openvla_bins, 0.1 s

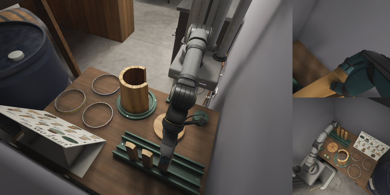R 67 194 526, -1 62 78, -42 71 -57, 12, tips 13 26 104, 20 52 105, 6 51 105. Base. Camera 1557, 2 -63 -78

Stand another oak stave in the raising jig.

134 117 136 128 128 128 1 128 128 128 128 128 128 128 128 128 128 128 128
